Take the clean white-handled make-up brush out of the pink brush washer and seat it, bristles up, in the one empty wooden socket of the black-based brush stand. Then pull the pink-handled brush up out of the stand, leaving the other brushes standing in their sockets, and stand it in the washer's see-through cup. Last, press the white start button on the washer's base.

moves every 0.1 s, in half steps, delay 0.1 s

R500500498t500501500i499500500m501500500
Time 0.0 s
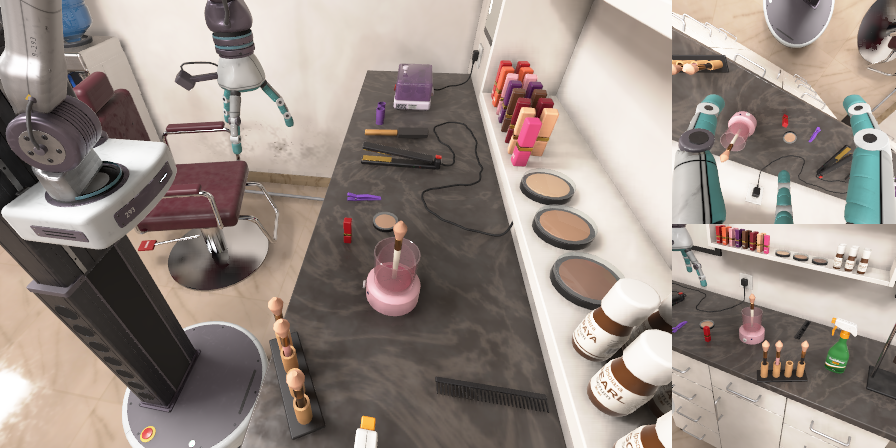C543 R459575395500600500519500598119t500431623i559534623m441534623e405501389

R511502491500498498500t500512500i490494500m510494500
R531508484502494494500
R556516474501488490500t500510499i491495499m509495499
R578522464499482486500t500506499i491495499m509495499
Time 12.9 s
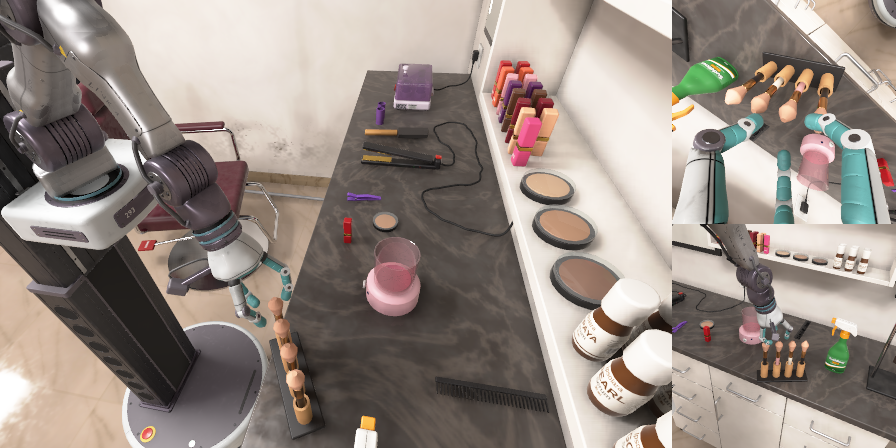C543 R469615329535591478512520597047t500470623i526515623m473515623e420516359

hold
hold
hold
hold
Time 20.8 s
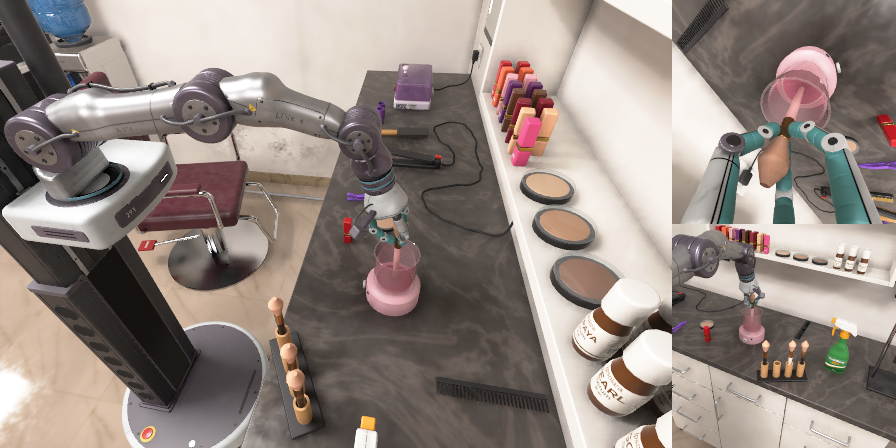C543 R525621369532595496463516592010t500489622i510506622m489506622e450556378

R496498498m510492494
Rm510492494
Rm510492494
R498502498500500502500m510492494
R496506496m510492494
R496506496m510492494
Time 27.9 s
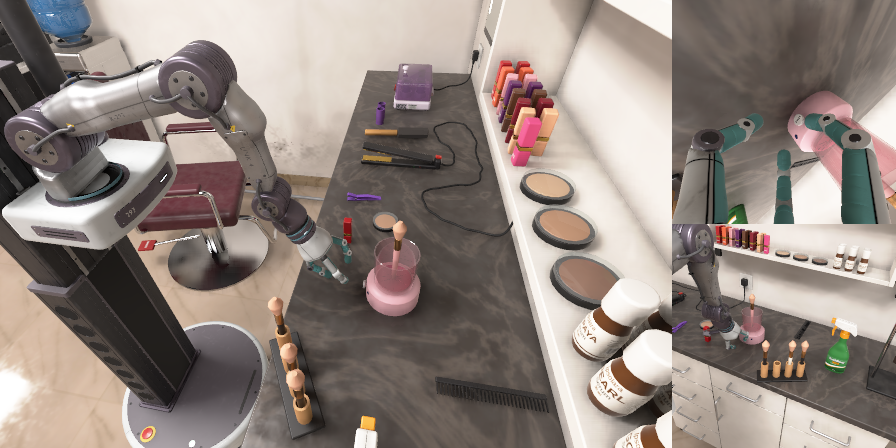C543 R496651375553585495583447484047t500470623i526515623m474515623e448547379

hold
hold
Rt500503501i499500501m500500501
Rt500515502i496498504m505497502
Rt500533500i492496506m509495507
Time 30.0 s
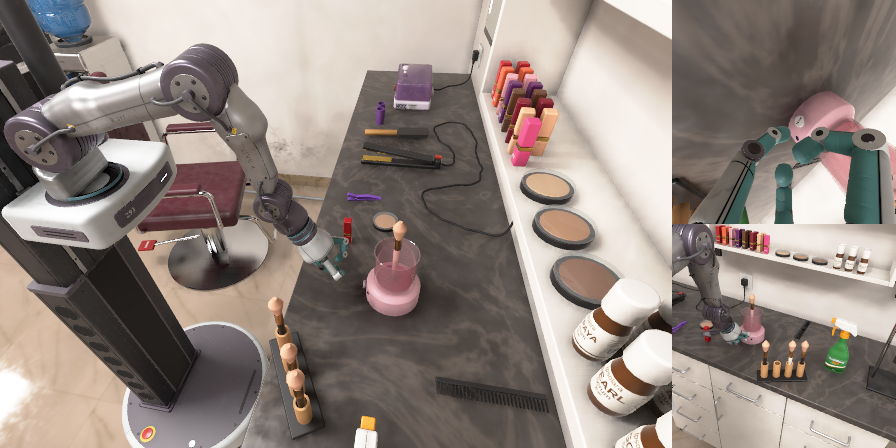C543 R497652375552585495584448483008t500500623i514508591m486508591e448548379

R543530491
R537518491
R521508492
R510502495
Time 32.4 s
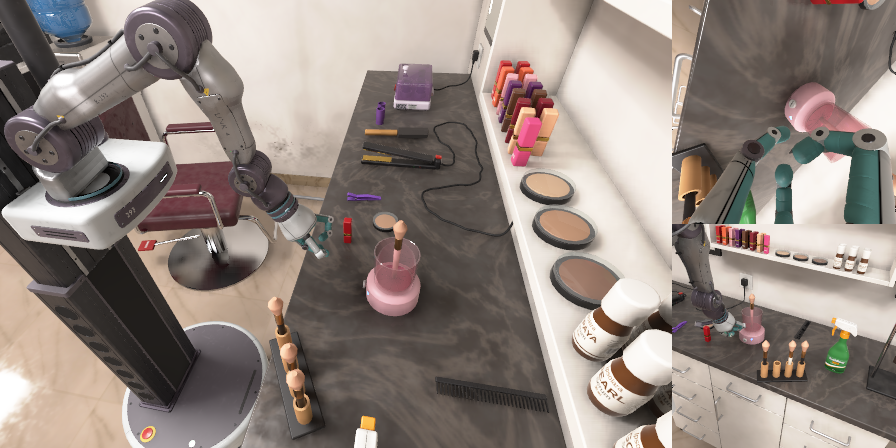C543 R489637376553585495583447483008t500500623i514508591m486508591e442533380

hold
hold
hold
hold
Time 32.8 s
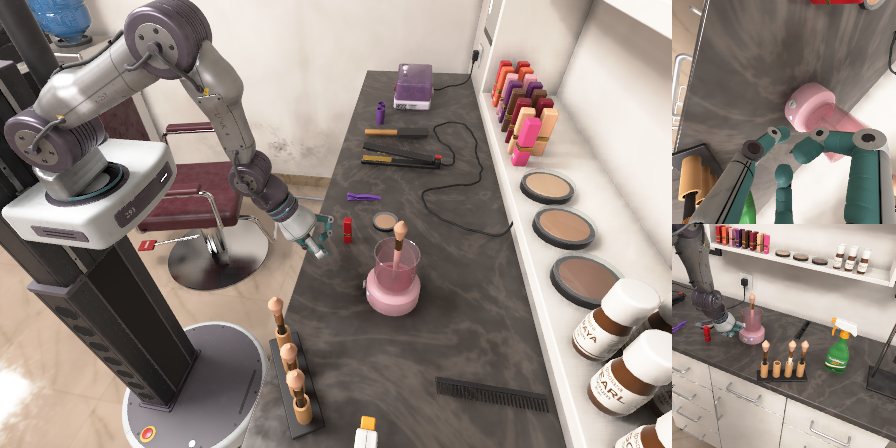C543 R489637376553585495583447483008t500500623i514508591m486508591e442533380

hold
Rt500495501i501500504m499500504
Rt500478506i508505519m492505519
Rt500454506i526515531m474515531
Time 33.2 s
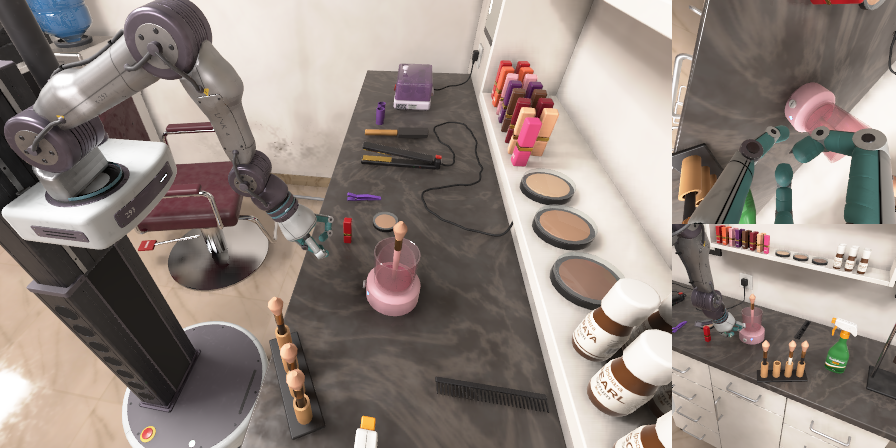C543 R489637376553585495583447483011t500497624i514508594m486508593e442533380

Rt500447501i538522527m462522527
Rt500457495i534520513m466520513
Rt500473493
Ri511506498m489506498
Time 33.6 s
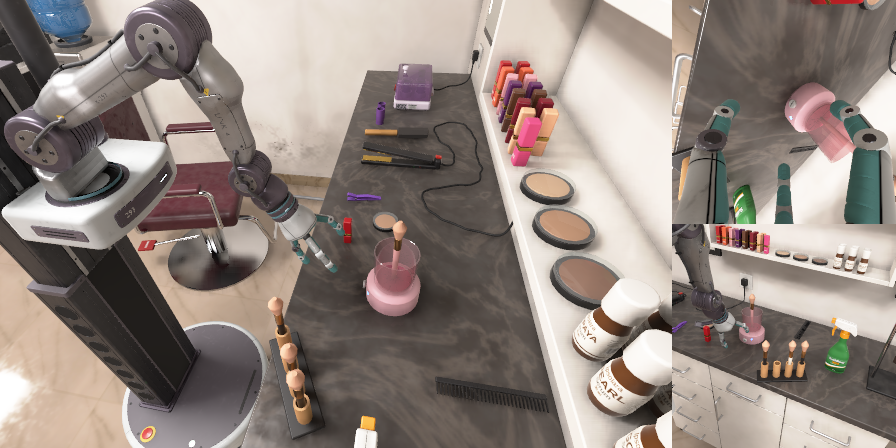C543 R489637376553585495583447483107t500440627i552530625m448530624e442533380

Rm494503499
hold
hold
hold
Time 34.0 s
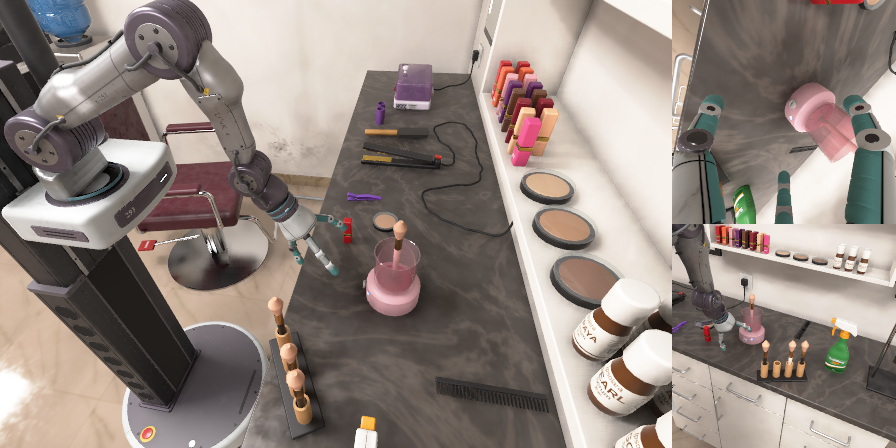C543 R489637376553585495583447483119t500431623i559534623m440535623e442533380

hold
hold
hold
hold
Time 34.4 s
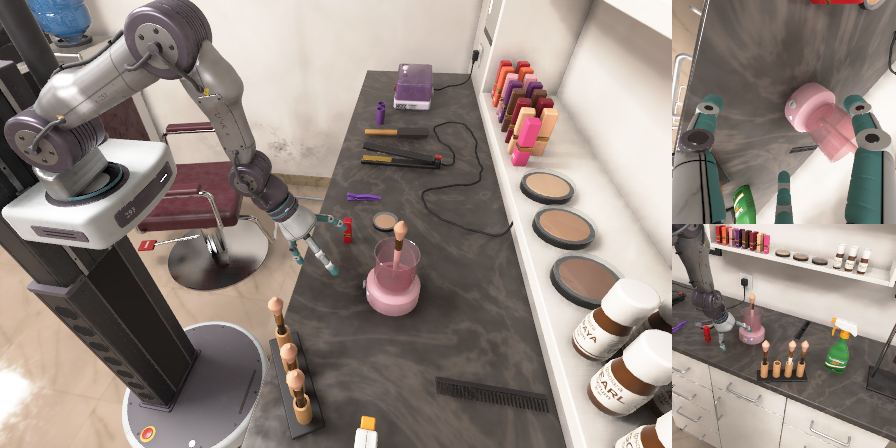C543 R489637376553585495583447483119t500431623i559534623m440535623e442533380

hold
hold
hold
hold
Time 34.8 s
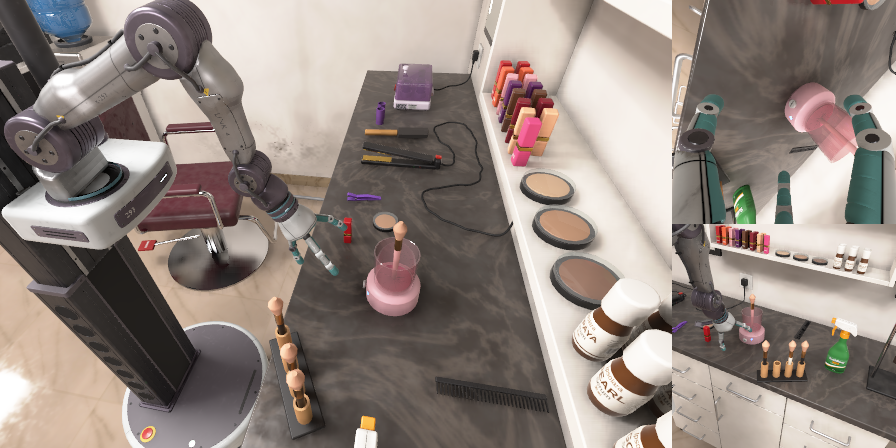C543 R489637376553585495583447483119t500431623i559534623m440535623e442533380

hold
hold
hold
hold
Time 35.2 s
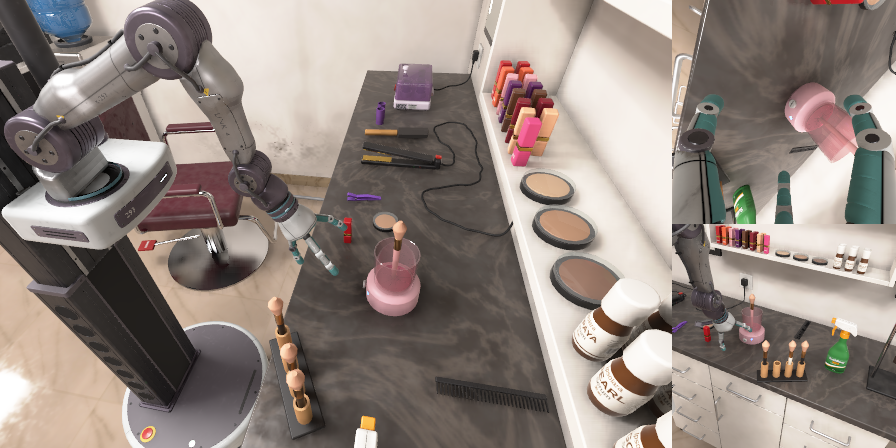C543 R489637376553585495583447483119t500431623i559534623m440535623e442533380

hold
hold
hold
hold
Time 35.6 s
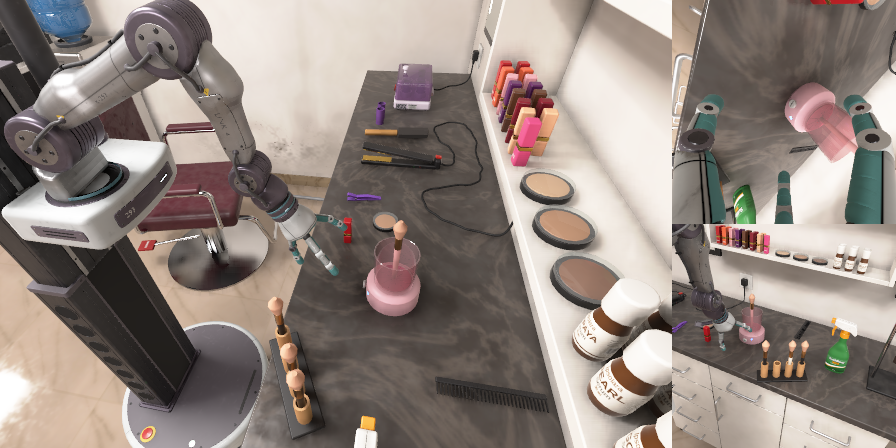C543 R489637376553585495583447483119t500431623i559534623m440535623e442533380

hold
hold
hold
hold
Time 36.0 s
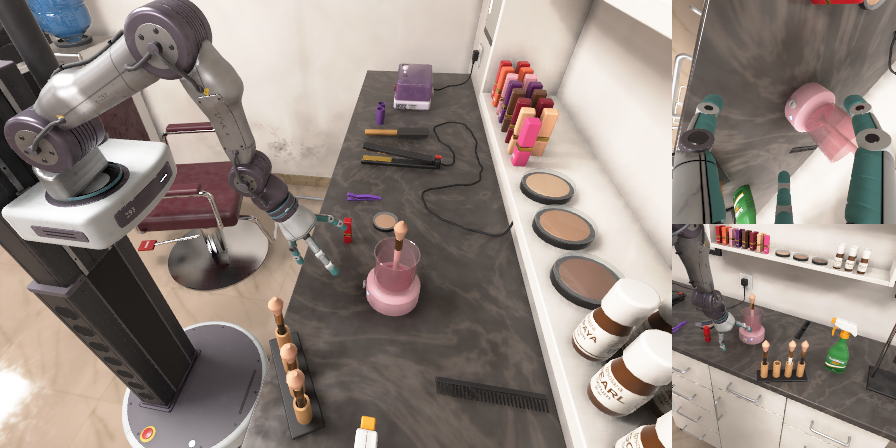C543 R489637376553585495583447483119t500431623i559534623m440535623e442533380

hold
hold
hold
hold
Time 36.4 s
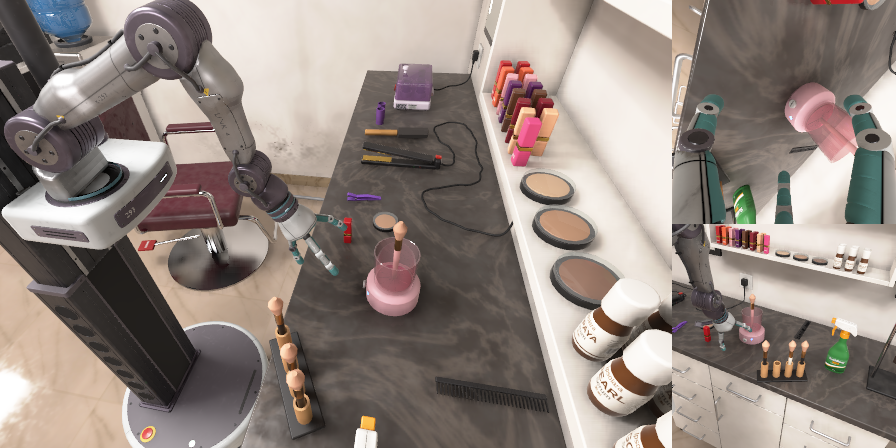C543 R489637376553585495583447483119t500431623i559534623m440535623e442533380

done
